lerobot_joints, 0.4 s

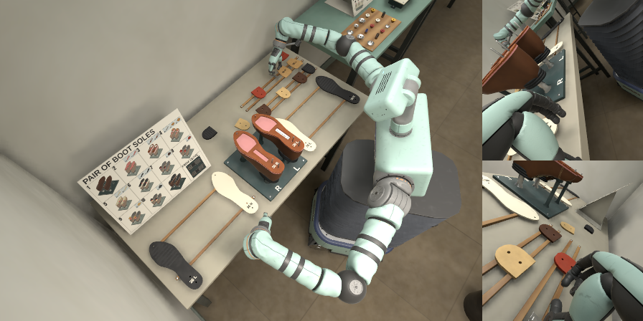R joints 66 76 -34 63 151 -104 -24, 589 -409 62, -18 12 -98, 50 87 1, 11, tips 15 22 91, 15 56 92, 5 36 62. L joints 45 85 -15 92 155 -106 -39, 500 376 77, 0 0 -100, 0 100 0, 63, tips 13 -1 105, 18 -77 105, 3 -77 105. Torso joints 100. Base. Camera 513 680 1158, 11 -46 -88, -98 -22 -1
{"right_j1.pos": 66.4, "right_j2.pos": 76.1, "right_j3.pos": -34.3, "right_j4.pos": 62.6, "right_j5.pos": 150.7, "right_j6.pos": -103.6, "right_j7.pos": -23.7, "right_grip.pos": 14, "right_thumb_x.pos": 14.5, "right_thumb_y.pos": 22.3, "right_thumb_z.pos": 90.5, "right_index_x.pos": 14.6, "right_index_y.pos": 56.3, "right_index_z.pos": 91.6, "right_middle_x.pos": 5.4, "right_middle_y.pos": 36.4, "right_middle_z.pos": 62.1, "left_j1.pos": 44.8, "left_j2.pos": 85.0, "left_j3.pos": -14.9, "left_j4.pos": 91.6, "left_j5.pos": 154.9, "left_j6.pos": -106.1, "left_j7.pos": -38.6, "left_grip.pos": 78, "left_thumb_x.pos": 12.5, "left_thumb_y.pos": -1.4, "left_thumb_z.pos": 104.5, "left_index_x.pos": 17.9, "left_index_y.pos": -77.2, "left_index_z.pos": 105.3, "left_middle_x.pos": 3.4, "left_middle_y.pos": -77.2, "left_middle_z.pos": 105.4, "t1.pos": 100.2, "forward.pos": 0.0, "left.pos": 0.0, "turn_left.pos": 0.0}

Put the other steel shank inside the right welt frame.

{"right_j1.pos": 72.6, "right_j2.pos": 69.7, "right_j3.pos": -36.3, "right_j4.pos": 45.2, "right_j5.pos": 150.2, "right_j6.pos": -111.9, "right_j7.pos": -28.3, "right_grip.pos": 14, "right_thumb_x.pos": 14.6, "right_thumb_y.pos": 22.1, "right_thumb_z.pos": 90.6, "right_index_x.pos": 14.7, "right_index_y.pos": 56.4, "right_index_z.pos": 91.6, "right_middle_x.pos": 5.4, "right_middle_y.pos": 36.4, "right_middle_z.pos": 61.8, "left_j1.pos": 44.7, "left_j2.pos": 85.1, "left_j3.pos": -14.8, "left_j4.pos": 91.7, "left_j5.pos": 155.0, "left_j6.pos": -106.1, "left_j7.pos": -38.6, "left_grip.pos": 79, "left_thumb_x.pos": 12.6, "left_thumb_y.pos": -0.9, "left_thumb_z.pos": 104.5, "left_index_x.pos": 17.9, "left_index_y.pos": -77.4, "left_index_z.pos": 105.3, "left_middle_x.pos": 3.4, "left_middle_y.pos": -77.0, "left_middle_z.pos": 105.4, "t1.pos": 100.2, "forward.pos": 0.0, "left.pos": -0.1, "turn_left.pos": 0.0}
